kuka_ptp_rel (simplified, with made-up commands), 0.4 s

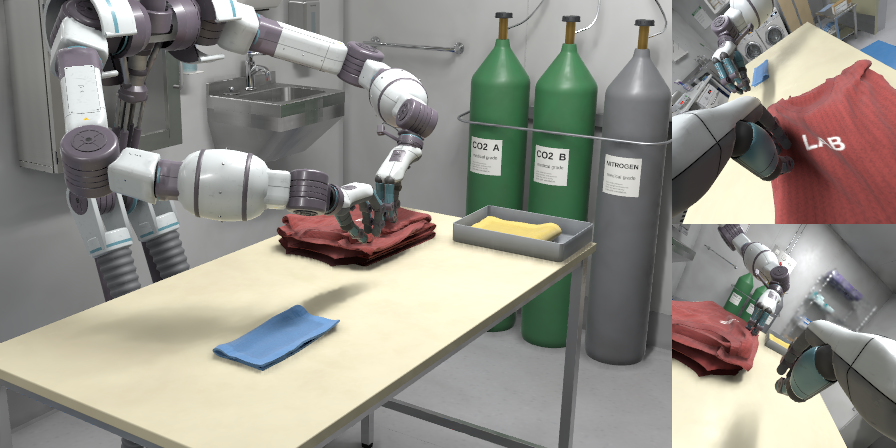R joints 70 38 -66 78 127 -50 -77, 744 -44 127, 5 49 -87, 9 86 49, 6, tips 21 44 153, 29 72 154, 6 71 155. L joints 74 56 -75 98 99 -54 -50, 643 214 91, 0 0 -100, -18 98 0, 14, tips 22 -40 153, 30 -75 155, 6 -75 155. Torso joints 527. Base. Camera 1875 -1728 764, -56 78 -29, 81 58 0

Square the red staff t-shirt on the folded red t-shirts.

L: PTP_REL {A1 -0.36, A2 -0.28, A3 0.06, A4 -0.59, A5 0.33, A6 -0.17, A7 -1.29}
L: GRIP(14.7)
